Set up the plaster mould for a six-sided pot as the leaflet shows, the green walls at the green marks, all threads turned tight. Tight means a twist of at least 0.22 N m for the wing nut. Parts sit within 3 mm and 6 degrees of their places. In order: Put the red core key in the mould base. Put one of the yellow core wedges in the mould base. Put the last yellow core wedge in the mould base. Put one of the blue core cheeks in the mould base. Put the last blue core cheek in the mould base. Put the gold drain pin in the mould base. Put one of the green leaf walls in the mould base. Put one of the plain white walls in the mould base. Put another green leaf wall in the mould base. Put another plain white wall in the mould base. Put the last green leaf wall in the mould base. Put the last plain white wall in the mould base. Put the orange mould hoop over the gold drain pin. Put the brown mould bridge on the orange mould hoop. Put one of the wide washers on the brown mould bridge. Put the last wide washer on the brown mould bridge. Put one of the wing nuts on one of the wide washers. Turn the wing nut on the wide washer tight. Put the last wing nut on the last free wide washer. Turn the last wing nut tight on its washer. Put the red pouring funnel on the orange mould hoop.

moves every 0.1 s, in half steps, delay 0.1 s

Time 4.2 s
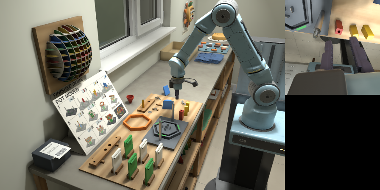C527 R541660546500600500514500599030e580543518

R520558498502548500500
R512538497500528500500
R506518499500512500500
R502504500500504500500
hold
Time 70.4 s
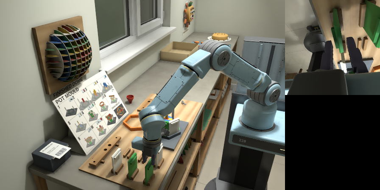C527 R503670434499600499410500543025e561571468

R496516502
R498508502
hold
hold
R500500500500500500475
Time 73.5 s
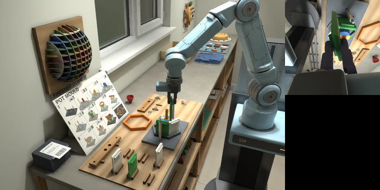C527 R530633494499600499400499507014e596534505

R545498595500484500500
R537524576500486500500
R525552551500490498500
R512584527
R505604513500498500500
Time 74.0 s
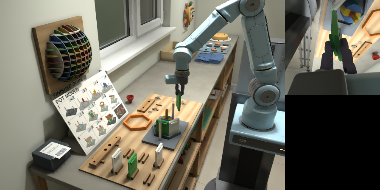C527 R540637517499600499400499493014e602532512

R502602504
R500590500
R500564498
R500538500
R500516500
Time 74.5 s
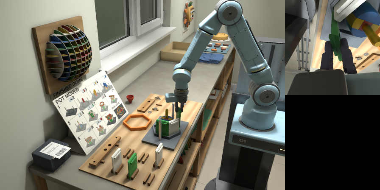C527 R541662519500600499400500492014e583540515

hold
hold
hold
R498500500
R496504500502500500500
R494508499502500498500
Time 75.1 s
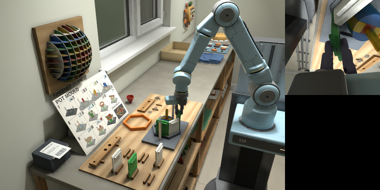C527 R541664519499600499400499492014e582542516

R494512499
R498516500
R500520500
R500520500
R500516500
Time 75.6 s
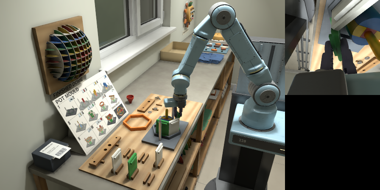C527 R540668519500600500400500492014e578544515

hold
hold
R502500500500500500510
R504498500500500500507
R504486500
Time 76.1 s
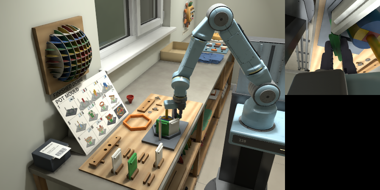C527 R540670519500600500400500492015e576545516

R500470498
R496450496
R489432491500502500500
R474428477500506500500
R458438460500510500500
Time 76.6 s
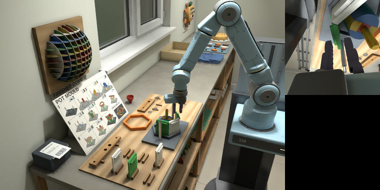C527 R539659518500600500400500492021e584540514

R437458442500514500500
R422478428500516500504
R415498422500516500500
R411510417500518500500
R411520417500518500500
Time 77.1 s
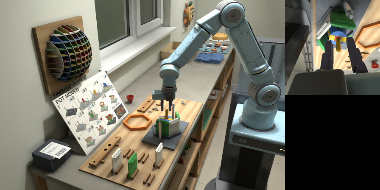C527 R522649501500600500400500505025e581542505

R409526417500518500500
R411528419500518502500
R413528420500518502500
R411528419500518500500
R411528417500520500500
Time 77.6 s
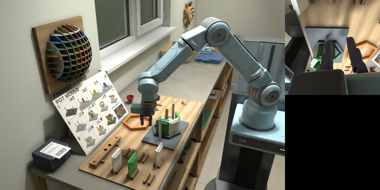C527 R499656478500600500402500522025e564557491

R415528420500518502500
R419526426500516502500
R426524435500516502500
R435522440500514502500
R450516453500510502500
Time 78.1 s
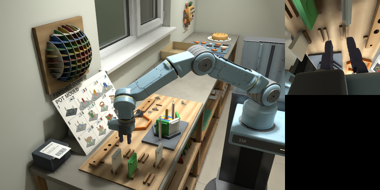C527 R477663457500600500408500538025e550581478

R465512471498506500500
R483504486498504500500
R494502495
R498500500500500502500
hold
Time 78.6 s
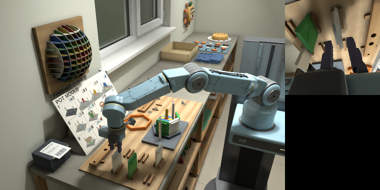C527 R469666450500600500410500543025e545595474

hold
R500504500
R500508500
R500516502
R500526502
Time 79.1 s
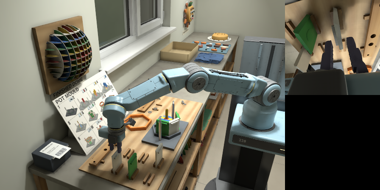C527 R469666450499600500410499543025e545595474

R498530502
R498528502
R498520502
R498512502
hold
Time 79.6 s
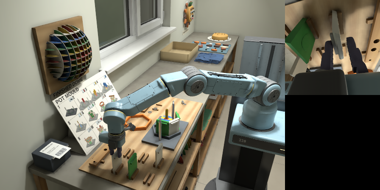C527 R468673450499600500410499543025e543599474

hold
R500500500500500500475
hold
hold
hold
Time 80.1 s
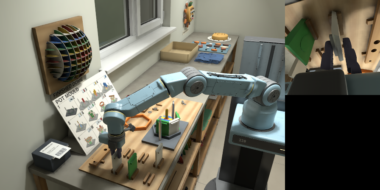C527 R468674451499600500410499543015e543599475

hold
hold
hold
hold
R500486500
R500470502
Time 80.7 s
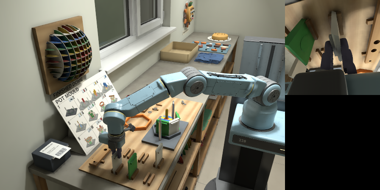C527 R468674451499600500410499543014e543599475

R503448506500506500500
R509436515500518500500
R521428532500538500500
R532432549500558500500
R540446566500574500500
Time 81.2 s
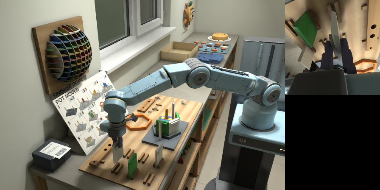C527 R470660454499600499417500556014e547588476

R545458575500588500500
R549462581500594498500
R551462579500594498500
R551462581502594498500
R551462579502594498500
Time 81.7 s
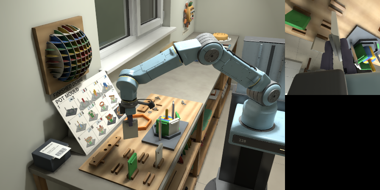C527 R482648474499600499484500599014e559566481

R549462581500596500500
R549462579500594500500
R549464579500592498500
R549464581500594498500
R547468579500592500500
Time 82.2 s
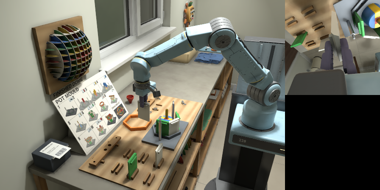C527 R496637496499600500566501575014e570554483

R545478573500586500500e520484496
R537508558500570498500
R526540543500550498500
R514576525502528498500
R505602511502512500500
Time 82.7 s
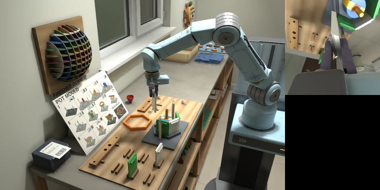C527 R506637514499600500599501514014e573551482

R500606502500504500500
R502594502
R502566500
R500540498
R500516500
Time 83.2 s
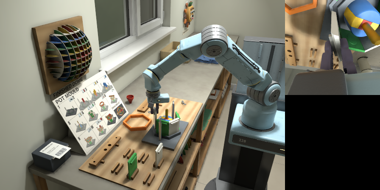C527 R507662515500600500600500508014e563562481

R500504500
hold
hold
R502502500
R504504500
R504508500
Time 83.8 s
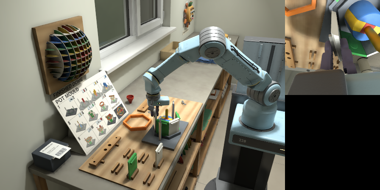C527 R507664515500600500600500508014e562563481

R504512500
R504518500
R502520502
R500520500
R500516500
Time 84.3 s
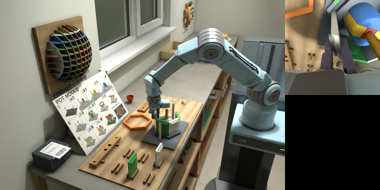C527 R508668516500600500600500508014e560564481

hold
R500502500
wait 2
R498500500500500500510
R496498500500500500507
R496486500
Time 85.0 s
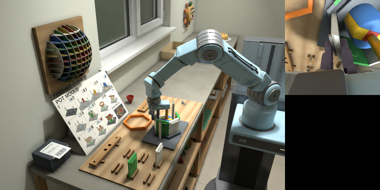C527 R508670516500600501600500508017e559566481

R498470500
R498448496500502502500
R495432486
R487436463500506500500
R476456439500514500500
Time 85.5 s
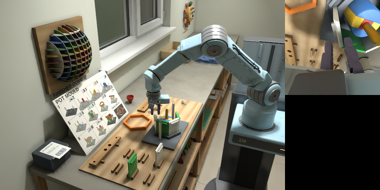C527 R507659514499600500600501507021e564560480

R466484412500520500500
R460506394500522500500
R455520385500524500500
R455522383500524500504
R455522381498524500500
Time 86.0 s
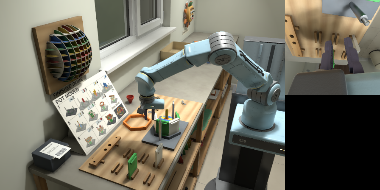C527 R498655490499600501599501489021e566566466

R455522381498524500500
R455522383500524500500
R456522387500524500500
R461524400500522502500
R466524416500518502500
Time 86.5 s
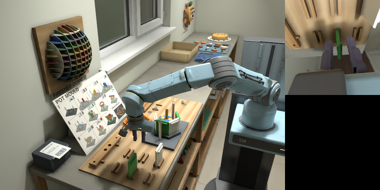C527 R486661458500600501594500467025e563583452

R477520444498512502500
R486514473498506500500
R495506491
R498502498
R500500500
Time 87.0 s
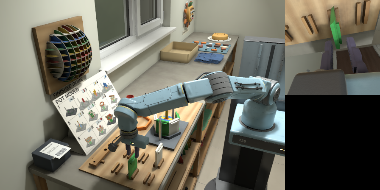C527 R481666444500600500590500457025e560594448

hold
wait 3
R500498502
hold
R500500502
hold
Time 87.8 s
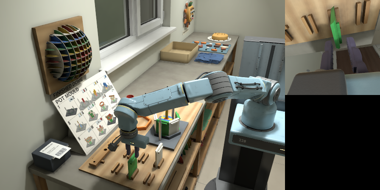C527 R481666444500600500591500458025e560594449

hold
R500504500
R500512500
R500522500
R502528500
R502528498
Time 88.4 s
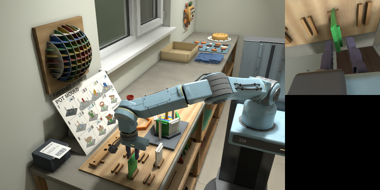C527 R481669444500600500591500458025e560595448

R502526498
R502516498
R502508498
hold
R502502500
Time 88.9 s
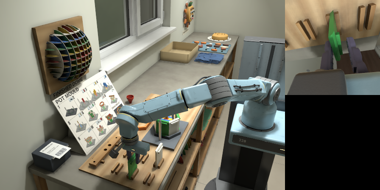C527 R482674444500600500591500458025e559597447

R502500500500500502475
R500500500
hold
hold
hold
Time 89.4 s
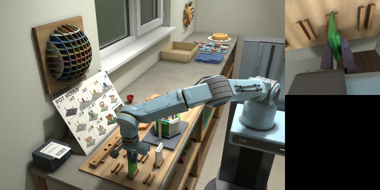C527 R482674444499600500591501458014e560597447

hold
hold
hold
R500486500
R500470500
R502444504502498500500
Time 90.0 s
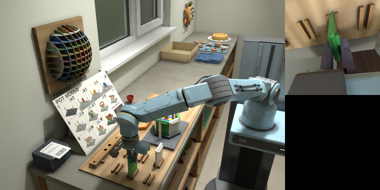C527 R482672444499600500591501458014e560597447

R505424511500490500500
R513414529500472500500
R521414552500454500500
R531422575500434498500e524414540
R538434592500420498500
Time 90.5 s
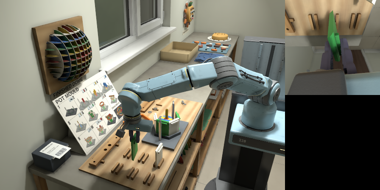C527 R485651452499600500598501482014e564582452

R541440602500410500500
R542442604500406500500
R544448605502406498500
R544456605502406498500
R544468605500406500500
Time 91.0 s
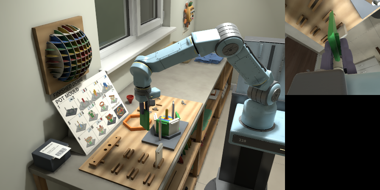C527 R496636480499600500578501562014e572558470

R544480607500406500500
R544494607500406500500
R544502605500406498500
R543504600500408500500
R539506596500412500500
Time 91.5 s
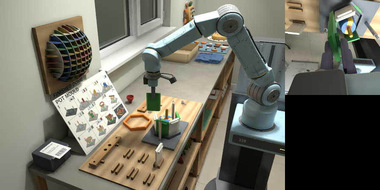C527 R508633509500600500501500600014e578545493

R536522586502422500500
R529542573502434500500
R520568548500454500500
R512590527500474500500
R505600511
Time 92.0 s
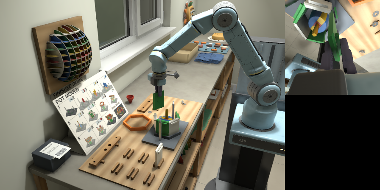C527 R515645528500600500445500584014e578543508

R502592502500498500500
R500568500
R500544500
R500518500
hold
